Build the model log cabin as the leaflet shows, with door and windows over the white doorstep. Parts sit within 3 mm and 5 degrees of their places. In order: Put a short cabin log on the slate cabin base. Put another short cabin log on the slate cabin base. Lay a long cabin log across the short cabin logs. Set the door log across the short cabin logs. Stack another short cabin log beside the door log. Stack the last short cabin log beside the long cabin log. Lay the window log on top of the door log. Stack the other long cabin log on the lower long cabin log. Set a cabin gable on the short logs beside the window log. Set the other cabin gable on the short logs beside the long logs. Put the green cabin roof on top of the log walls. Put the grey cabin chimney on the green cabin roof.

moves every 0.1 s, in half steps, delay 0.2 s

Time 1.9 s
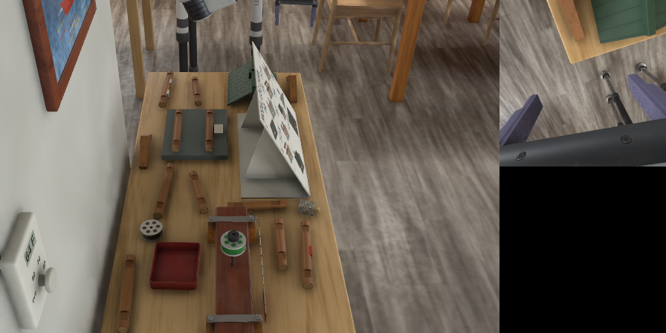C539 R541722728500600500400500504110e459699714

hold
R500494500
R500482500e500482500
R500466500e500466500
R500452500e501456502
R500450500e503454500
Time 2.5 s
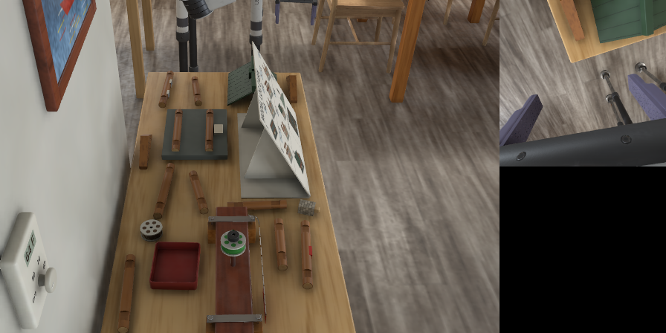C539 R541718728500600500400500504110e459695714

R500456500e500456500
R500460500e500458500
R500464500e500464500
R500474500e498470501
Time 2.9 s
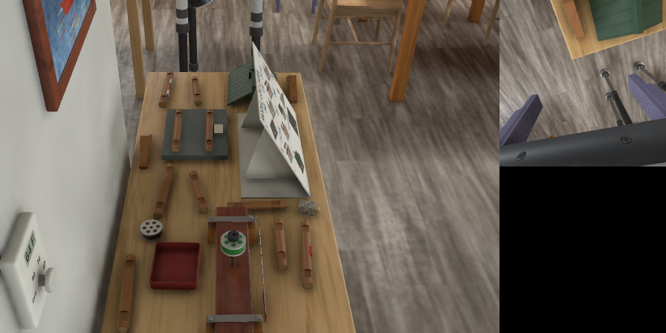C539 R541708728500600500400500504110e459685714

R500488500
hold
Re500502500
hold
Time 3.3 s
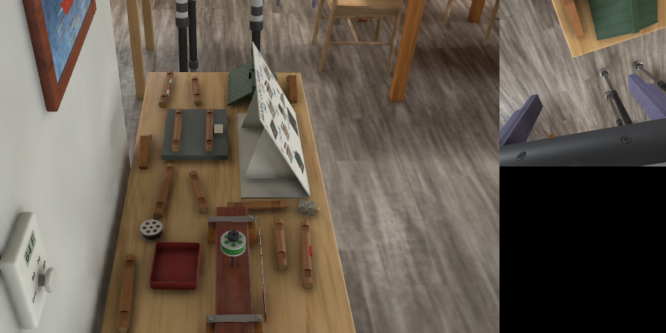C539 R541704729500600500400500504110e459682714

hold
R482510494500498500460e471492504
R461522489500498500460e441480508
R438534480500496500460e411468519
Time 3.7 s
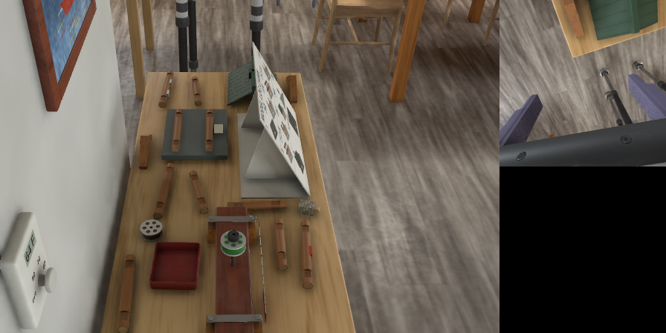C539 R540705728500600500400500503110e457681714

R420542474500494500500e386452533
R406550470500494500460e376452546
R399552466500494500460e387494550
R399552463500494500471e397526552
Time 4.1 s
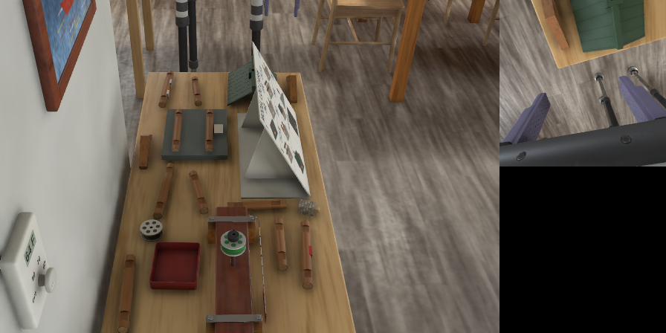C539 R524714723500600499400500500074e434672721

R399552463502494499500e406536557
R398548461500492500500
R397548460500492500500
R398548458500494500500
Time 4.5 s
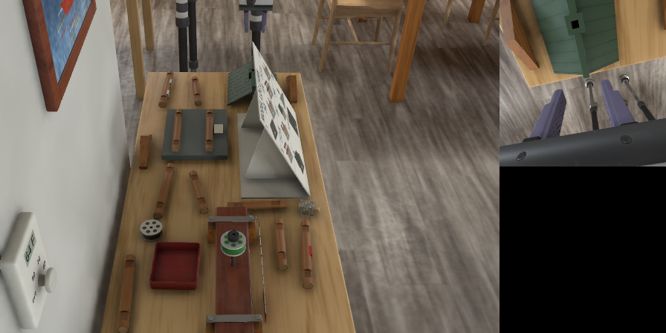C539 R504724715501600500400501495045e417677730

R397548460498494501500e437526568
R396548463500494503500e447522564
R398548464501494502500e453518562
R405548466500494500500
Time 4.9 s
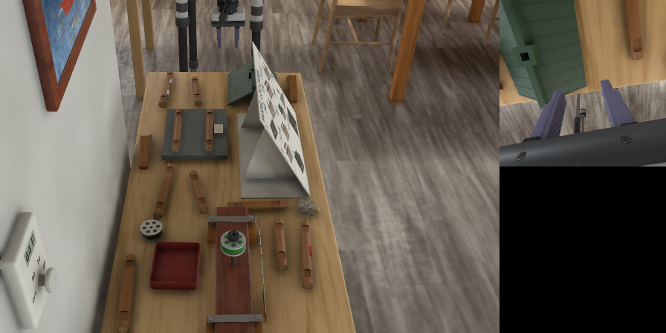C539 R479736705500600500401500489045e399686748

R413544469498494501500
R434532478498496501500
R454522487498496501500
R476512494
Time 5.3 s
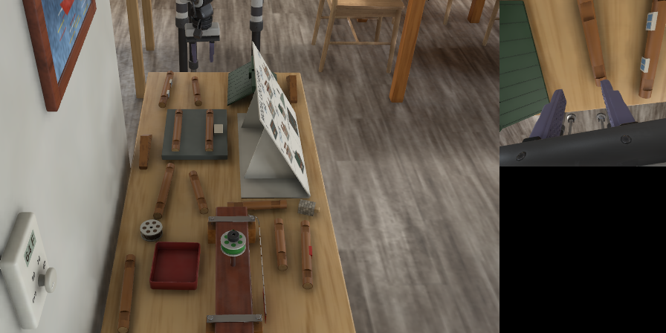C539 R460746699500600500401500485045e392691759

hold
hold
R502498499
R500502497
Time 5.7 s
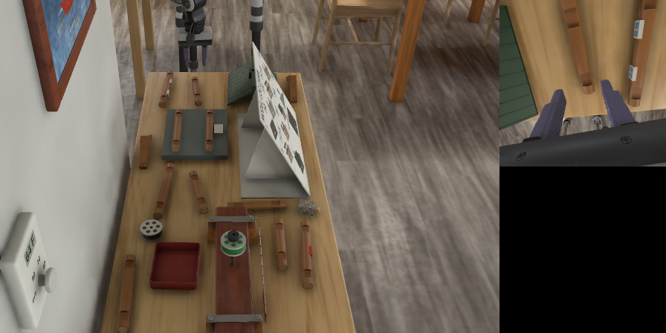C539 R457747698500600500401500484045e391691761

R500514487
R502530475e510510487
R504548465502502499500e516516478
R503562463e517526480
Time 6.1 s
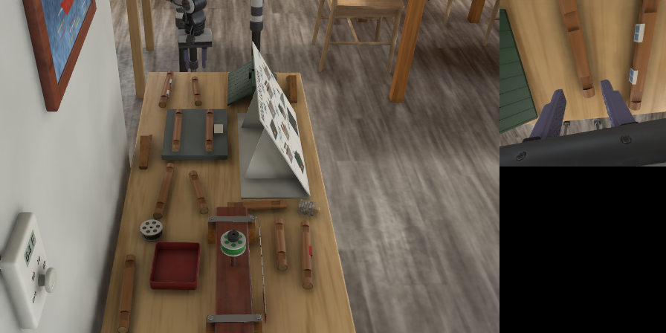C539 R457749696500600500401500484045e391692760

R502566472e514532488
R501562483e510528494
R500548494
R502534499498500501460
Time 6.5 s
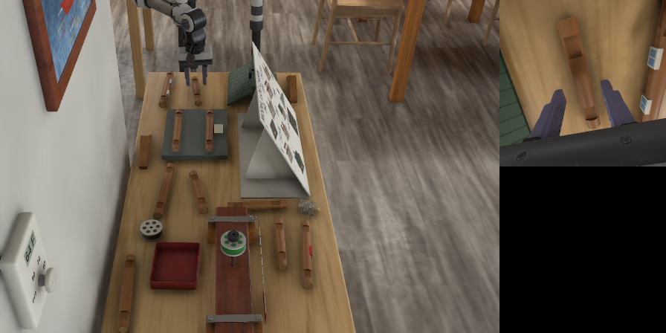C539 R458764689500600501401501485045e396698755

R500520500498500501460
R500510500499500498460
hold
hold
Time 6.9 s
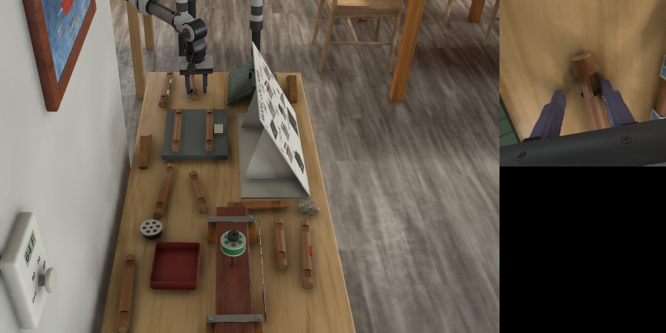C539 R458769689500600500401500485045e396701756

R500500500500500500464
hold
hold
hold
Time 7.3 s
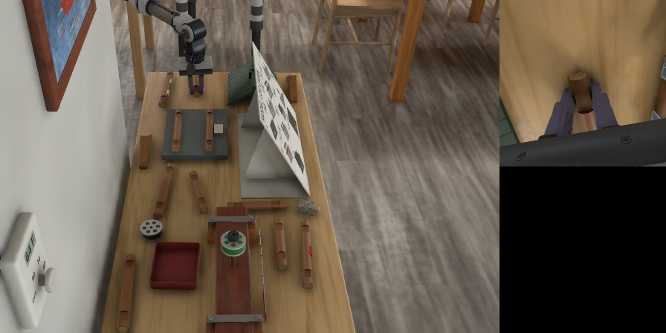C539 R458769689501600500401501485023e396701756

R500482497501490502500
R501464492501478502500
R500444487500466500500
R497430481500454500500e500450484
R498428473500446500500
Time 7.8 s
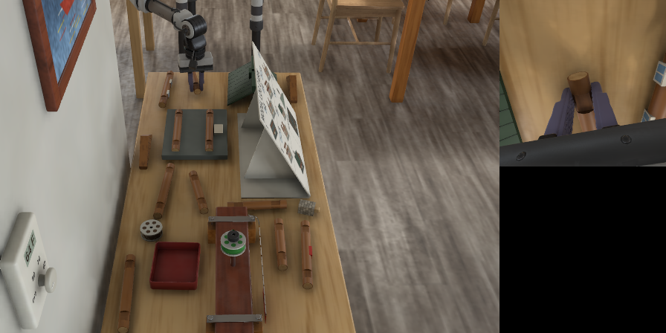C539 R458762687500600500405500470023e396697754

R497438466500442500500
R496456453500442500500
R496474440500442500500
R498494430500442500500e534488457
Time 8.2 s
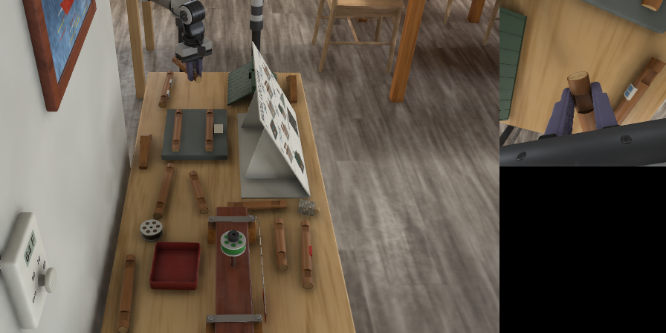C539 R457749679500600500426500433023e398688749

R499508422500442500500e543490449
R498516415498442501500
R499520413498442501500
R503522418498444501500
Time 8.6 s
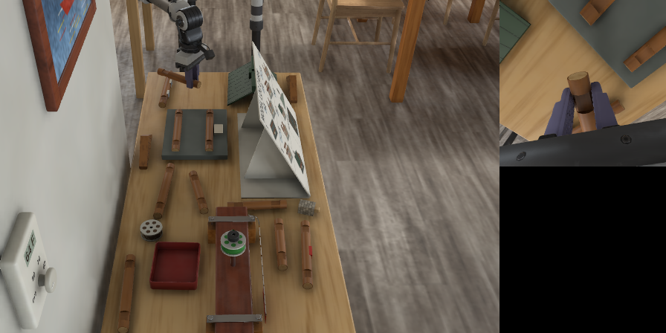C539 R457750663500600501461501408023e407687739

R505520427497450500500
R504516444497462500500e547498465
R504510462498474501500e533494480
R503504482498486501500e516502491
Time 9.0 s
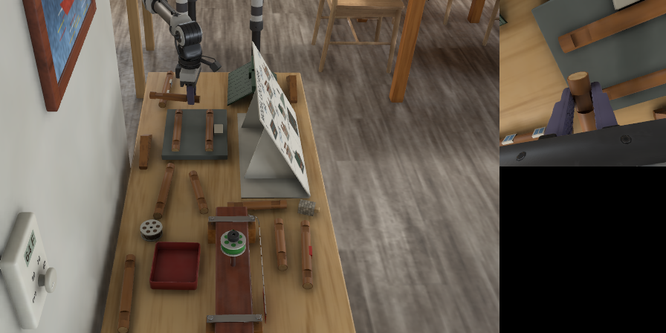C539 R458754647500600501497501400023e419688729

Re503504500
R499502498
hold
hold
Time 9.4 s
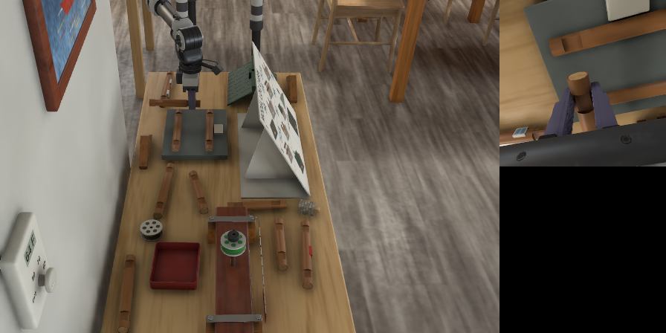C539 R459754645500600501503501400023e422688728

R517504501497498500500
R534510503
R539518503500498500500
R537524503500498500500
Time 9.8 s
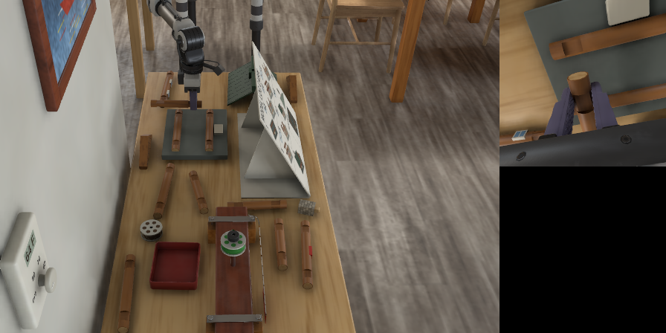C539 R462755645500600499504499400023e423689727

R523526502
R508524501
R500520500
R500516500500500500517
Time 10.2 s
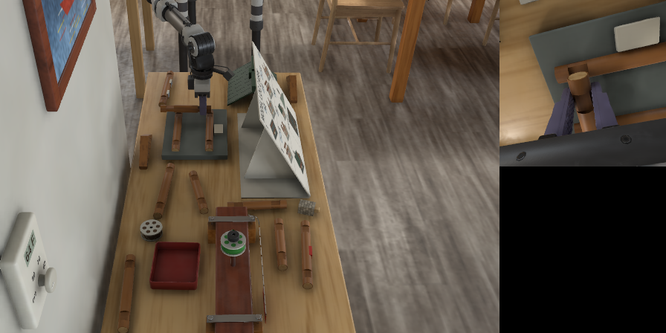C539 R467761646500600500505500400023e425692726

R500510500
hold
R500500500
Re500492497
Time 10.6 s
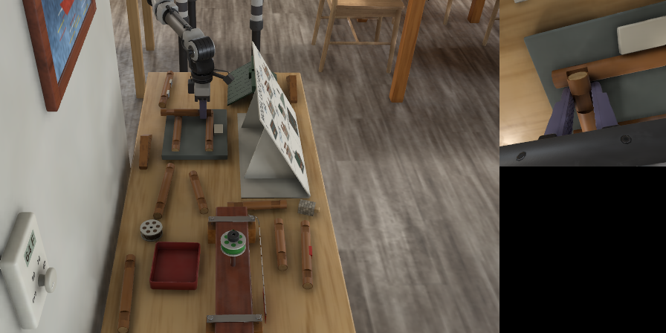C539 R467763646500600500505500400032e425694726

hold
hold
hold
R479500500
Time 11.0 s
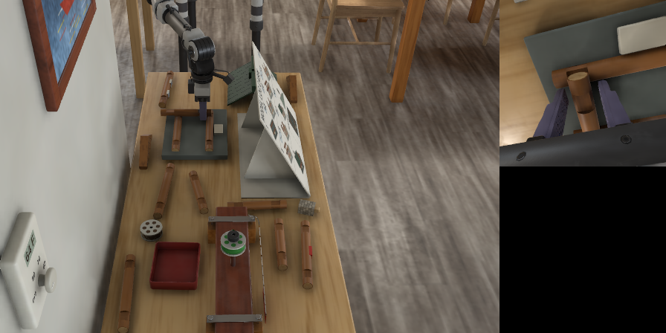C539 R467763646500600500505500400040e425693726

R456500498
R449500499500500497500
R456500498
R473500499
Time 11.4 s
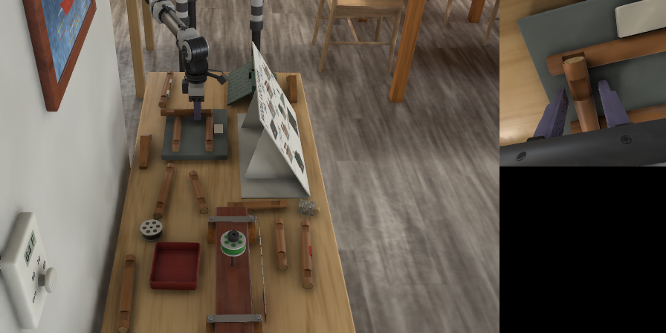C539 R461763645500600500505500400040e424693727

hold
hold
R502500499500500500460
hold
hold
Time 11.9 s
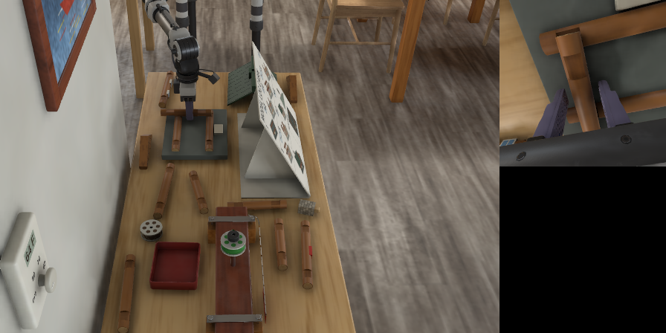C539 R457763645501600500505500400040e421693729

hold
hold
hold
hold
hold
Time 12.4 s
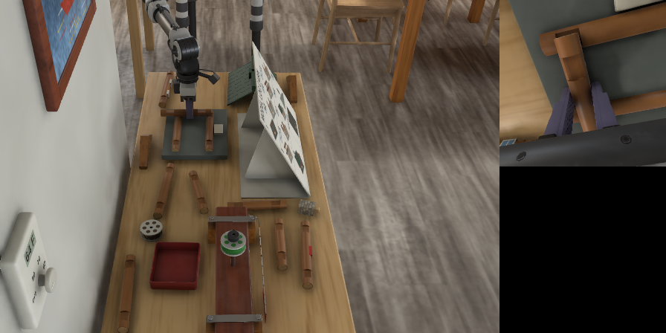C539 R457763645501600500505500400023e421693729

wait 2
R514492501
R528484502
R531486502
R523496502e509492492
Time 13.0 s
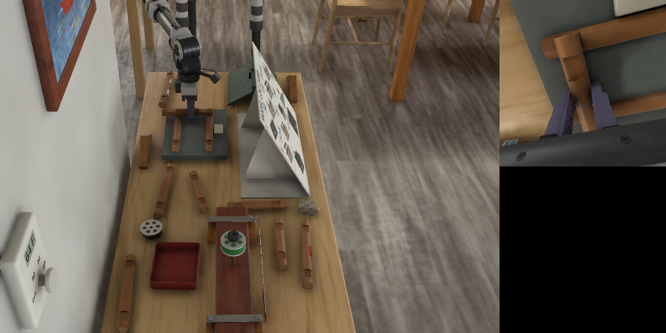C539 R460761645501600500505500400022e422693728

R513508500
R506514500
R501518502
R500518500500500500520
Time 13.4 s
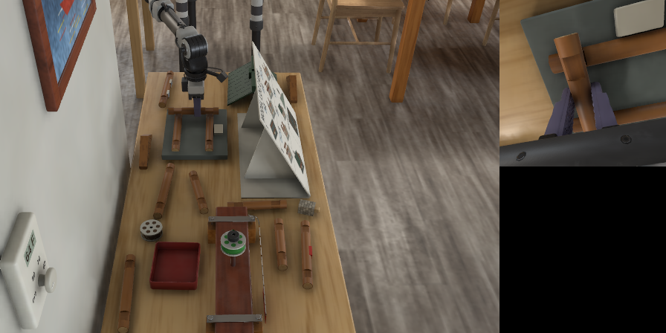C539 R463762646501600500505500400022e423693727

hold
hold
hold
hold
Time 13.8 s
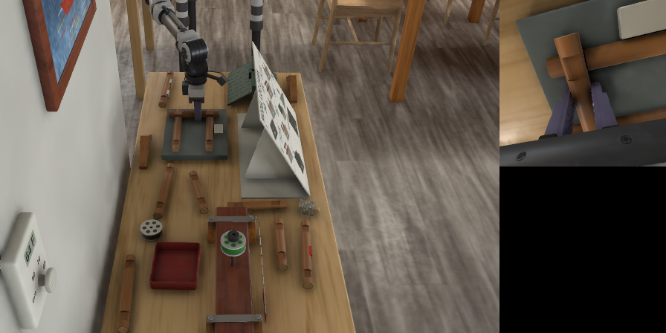C539 R463764646501600500505500400033e424694727

hold
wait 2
R500476500
R500448503
R503420519500498500500e474458512
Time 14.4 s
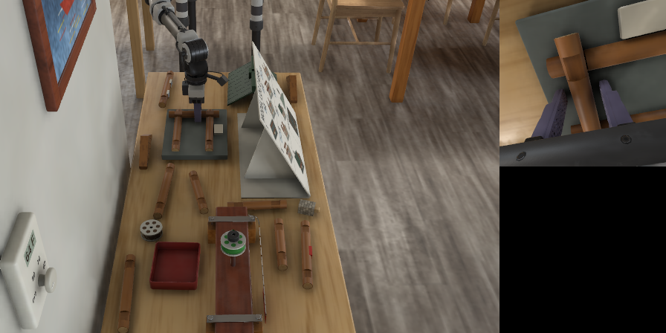C539 R463763646501600500505500400042e423693727

R507406539500496500500e462452520
R514414565500492500500e453456528
R521434582501492502503e451466535
R515466579501492502500e456484535
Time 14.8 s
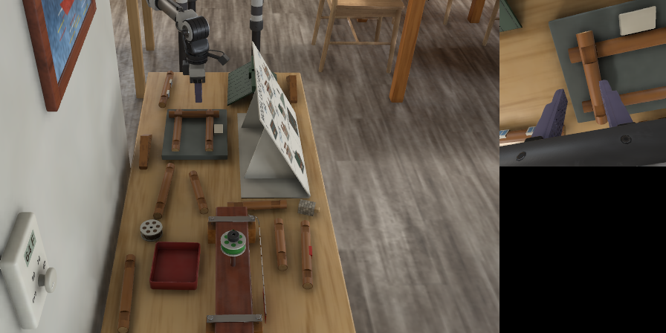C539 R465745654501600499508499400042e415684732

R507490560e467496529
R502502533
hold
hold
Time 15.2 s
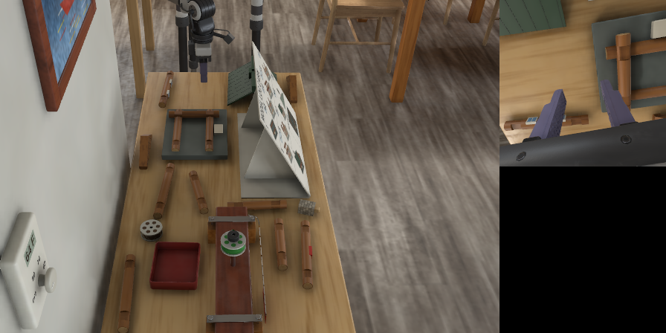C539 R466740666500600499512499401045e408682738

hold
R500500500500498500500
hold
hold
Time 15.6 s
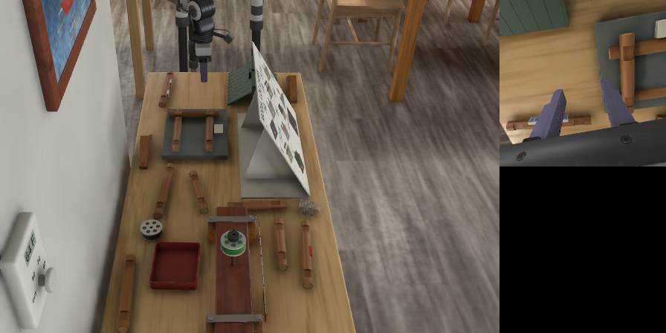C539 R466740667500600499512499401045e408682737

Re500482497
Re502456499
R500498500e506434498
Re510432496
